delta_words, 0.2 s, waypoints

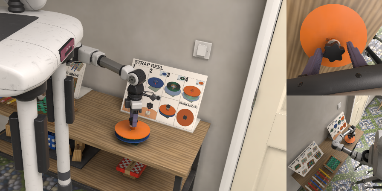R 20 773 1288, 1 100 0, 20 0 -98, 54. Base. Camera 872, 4 44 90, 100 -9 0

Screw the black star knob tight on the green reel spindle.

R right 0 ccw 54 B499500500
